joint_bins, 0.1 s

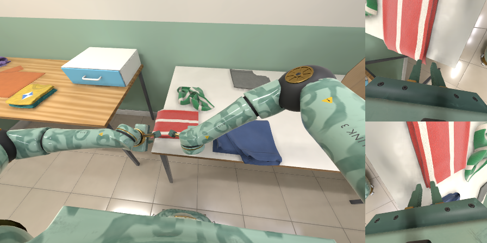R joints 101 -1 -132 103 -154 78 12, 462 -16 38, 53 -6 -84, 84 2 53, 22. L joints 63 54 -91 123 46 -77 14, 448 197 37, 52 -10 -85, -86 -1 -52, 24. Torso joints 314. Base. Head 6 51. Camera 151 8 563, 62 6 -78, 10 -100 0

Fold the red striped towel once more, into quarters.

130 130 130 130 133 126 124 60 130 130 130 127 139 132 126 56 128 128 128 128 128 128
